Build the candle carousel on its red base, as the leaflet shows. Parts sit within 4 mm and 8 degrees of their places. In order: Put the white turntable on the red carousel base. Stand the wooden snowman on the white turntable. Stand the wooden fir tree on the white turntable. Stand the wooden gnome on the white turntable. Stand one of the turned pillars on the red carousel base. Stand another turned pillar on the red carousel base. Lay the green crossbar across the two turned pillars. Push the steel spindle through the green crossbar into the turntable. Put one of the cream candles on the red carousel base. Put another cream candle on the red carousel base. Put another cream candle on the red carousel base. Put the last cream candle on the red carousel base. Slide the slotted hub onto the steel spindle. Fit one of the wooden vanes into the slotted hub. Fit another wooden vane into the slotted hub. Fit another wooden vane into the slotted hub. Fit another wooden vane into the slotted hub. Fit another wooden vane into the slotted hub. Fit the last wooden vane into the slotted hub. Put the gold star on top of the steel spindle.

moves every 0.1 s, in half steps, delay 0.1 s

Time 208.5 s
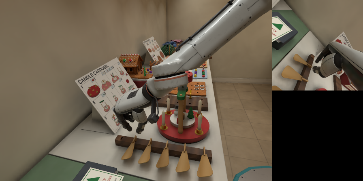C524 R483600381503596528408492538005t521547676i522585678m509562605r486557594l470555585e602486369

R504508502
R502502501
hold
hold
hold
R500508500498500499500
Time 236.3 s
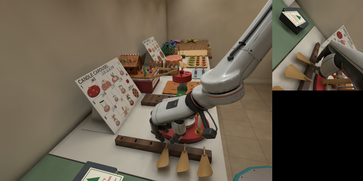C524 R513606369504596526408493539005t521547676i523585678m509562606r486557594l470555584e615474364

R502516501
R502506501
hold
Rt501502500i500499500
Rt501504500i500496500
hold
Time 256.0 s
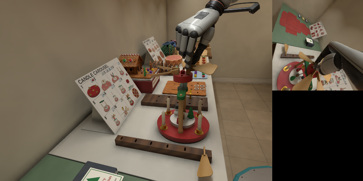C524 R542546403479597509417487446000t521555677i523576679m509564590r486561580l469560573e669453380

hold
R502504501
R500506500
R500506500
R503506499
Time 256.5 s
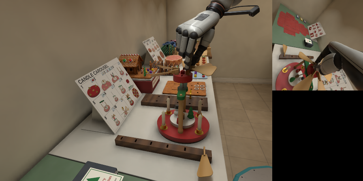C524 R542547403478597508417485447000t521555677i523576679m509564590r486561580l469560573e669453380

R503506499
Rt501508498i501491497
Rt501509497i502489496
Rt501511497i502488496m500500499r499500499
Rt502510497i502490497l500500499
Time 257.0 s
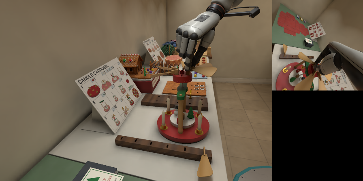C524 R542548403478597508417485447000t520554677i523575678m509564590r486561580l469560573e669453380

Rt501507498i501493498
hold
Rm500500501l501499501
hold
R503502499
R503504499504500500500
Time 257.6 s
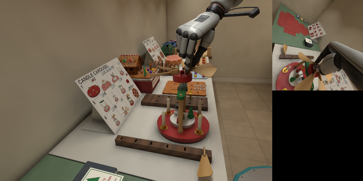C524 R542548403478597508417485447000t520554677i523576679m509564590r485561580l469559573e669453380

R504506497506498501500
R506506496506496501500
R506508501506492501500
R505510503504490500500
R504512502500492500500
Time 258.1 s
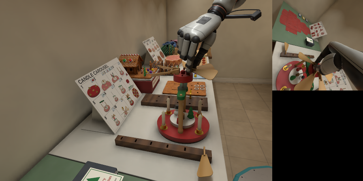C524 R543550403477596512419488442000t520554677i523576679m509564590r485561580l469559573e669453380

R502510501500494500500t501506498i501493498
Rt501503499i501497499
Rt500499500i500501500l500500501
Rt500499500l500500501
Rt500498500i499502500l501500500
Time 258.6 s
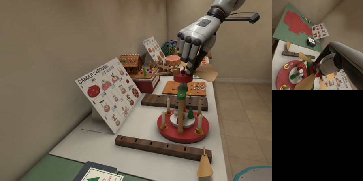C524 R543551403476596512421488439000t520554677i523577679m509564590r485561580l468559573e668453380

Rt500497500i499502500l501500500
Rt500495500i499505499m500500501r500500501
Rt501492500i499507499m500500503r500498506l501497504
Rt501492500m500497507r500498505l501497505
Rt502494500m500499506r500498509l501498508
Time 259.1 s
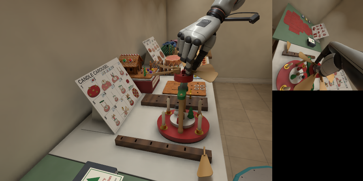C524 R543552403476596512421488439002t520550676i523581678m509564592r485560582l469558574e668453380

R502500501t502496500m500498509
R502490501t501498501m500500508r500499507l501500505
R502478501m500498505r500500503
R501462494t500503500m500500503r500500502l501500502
R501452485500502500500t500505500r500500501
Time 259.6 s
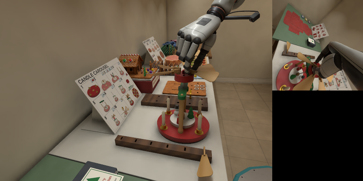C524 R543549403476596512421488440009t522543677i522585678m509561604r486558593l470556583e670453379

R502454474500506500500
R501462462500508500500t499501500
R500476446500514500500t499500500
R500488433501518498500
R502498434501520498500
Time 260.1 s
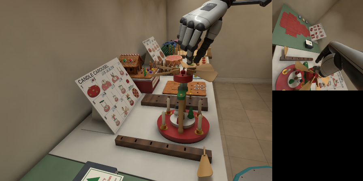C524 R543539393478597514416489447005t521547677i522585678m509562605r486557593l470556584e679453377

R502504443500520500500
R502508447500520500500
R500512451500520500500
R499518457500520500500
R499522462500520500500
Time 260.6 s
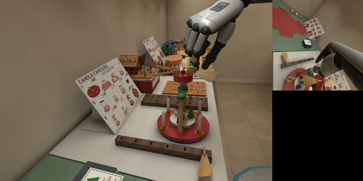C524 R543541378482597519407490464005t521547677i522585678m509562605r486557593l470556584e683454379

R501524462500518500500
R501530467500518500500
R500536473500520500500
R498540472500520500500
R500542473500522500500
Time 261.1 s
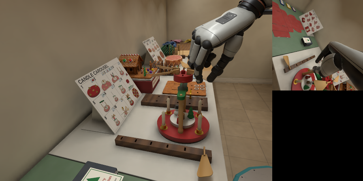C524 R544550369487597522402491481005t521547677i522585678m509562605r486557593l470556584e679453381

R500550478502524501500
R497556479502526501500
R497568479500530500500
R496576480500532500500
R496584485500534500500
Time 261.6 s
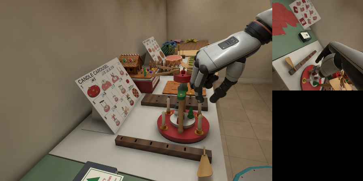C524 R544566362493597525401492507005t521547677i522585678m509562605r486557593l470556584e663453377

R497584487502534501500
R500588491503532499500
R501586494501526498500
R500576496500518500500
R501564498500510500500
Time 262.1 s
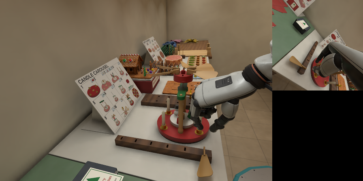C524 R543590359502596527406493535005t521547677i522585678m509562605r486557593l470556584e642459366

R502548501499504502500
R502532501499502502500
R504520502
R502510501
R502504501
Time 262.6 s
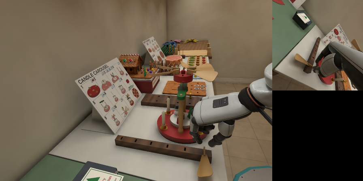C524 R543600358503596526408492538005t521547677i522585678m509562605r486557593l470556584e636461363

R502502501
hold
hold
R501498503
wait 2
R501498503
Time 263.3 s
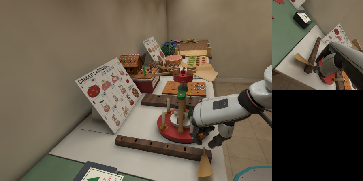C524 R543601359503596526408492538005t521547677i522585678m509562605r486557593l470556584e635462362

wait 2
R501508503
R502518501501502498500
R500526500
R500530500
R502524501
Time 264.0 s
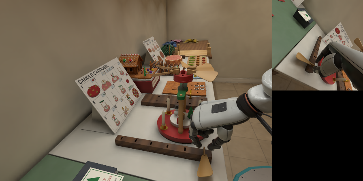C524 R543605359504596527408493539005t521547677i522585678m509562605r486557593l470556584e632464361

R504516502
R502508501
hold
Rt501500500
Rt501503500i500498500
Rt501505500i500496500
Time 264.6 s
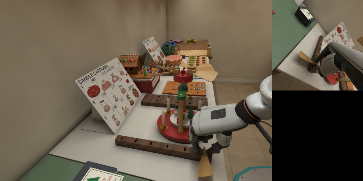C524 R543609358504596526408493539005t520548677i522585678m509562605r486557593l470556584e629465360

hold
Rt501506500i500496500
Rt501506500i500496500
Rt501506500i500495500
Rt501506499i500495500
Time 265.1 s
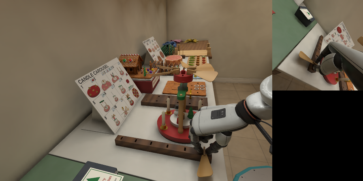C524 R543609358504596526408493539000t520554677i523579678m509562605r486557593l470556584e629465360

Rt501502499i500499500
Rt502507498i501494498m500500499r500500499l500500499
Rt502513496i502489495m500500495r500500496l500500496
R503498504t503516494i503485494l501501496
R503490504m500500495r500500496l501501496
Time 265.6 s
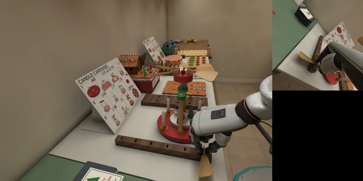C524 R543609358504596527408493539000t520556676i523577678m509562601r486557590l470556581e629465360

R501480503t502513496i502488496m500500496r500501496l501501496
R501472503t501508498i500492498m500500496r500501496
R501468503t501506498i500494498m500500496r500501496l501501497
R503458504m500500496r500501496l500501497
R502446505t502507498m500500496r500501496l500501497
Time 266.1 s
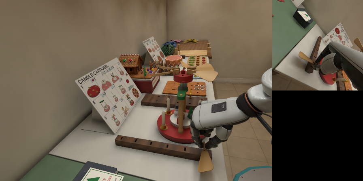C524 R543602359504596527408493539000t520556676i523577678m509562595r486558584l470558576e635462362

R501432512t502508498i501493498m500501496r500501497l500501497
R500420518498500499500m500501497r500501497l500501498
R497410528m500501498r499502498
R495404538497500501500t502510497i502491497m500501498
R494404544t502511497i502490496
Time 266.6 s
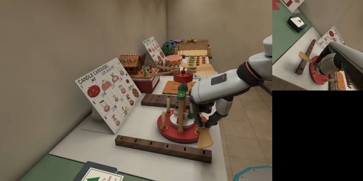C524 R542579365503597525408493538000t520556676i523577678m509564590r485560580l469559573e650456371

R493408550497500501500t502513496i502488496r500501499
R492408556t502514495i502487495
R491410558499500502500t502515495i502486495l500500499
R491416563497500501500
R490422569
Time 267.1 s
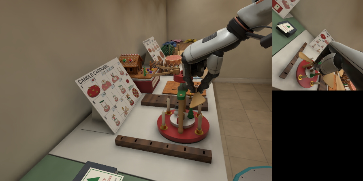C524 R539555380501597523408493538000t520557676i523577678m509564589r486561580l468559572e664453378

R489434571500500500500
R489446566499500502500
R490462560
R492476552
R493492541
